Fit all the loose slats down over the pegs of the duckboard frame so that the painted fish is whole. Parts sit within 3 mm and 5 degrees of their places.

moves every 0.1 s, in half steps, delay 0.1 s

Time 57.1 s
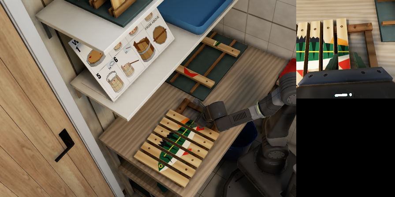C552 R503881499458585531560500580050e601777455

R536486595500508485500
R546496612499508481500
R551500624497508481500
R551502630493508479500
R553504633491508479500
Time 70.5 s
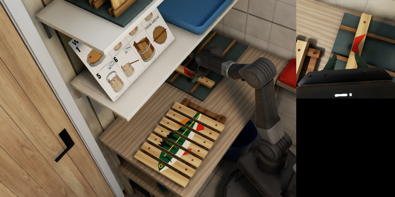C552 R508879570458588521541498591057e574783484

R509512534501538513500
R509510521502524507500
R505508512503514503500
hold
hold
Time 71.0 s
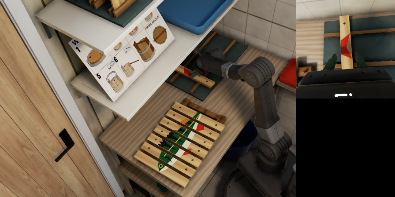C552 R509882577459585533563501577057e573783485

hold
R498508506
R492516512501500498500
R492522512
R495524509
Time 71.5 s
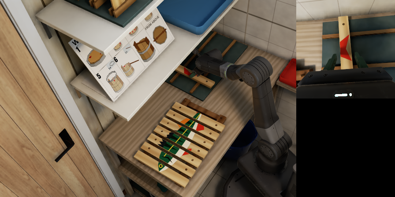C552 R507885579460585534563500577057e571785488

R499530504
R502538501
R504530499
R504518499
hold
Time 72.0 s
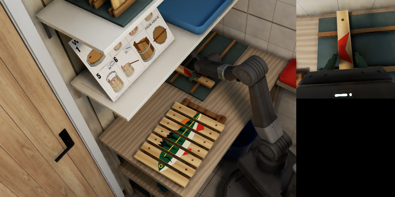C552 R507892580459585534563500577057e568787491

hold
R504502501500500500472
hold
hold
hold
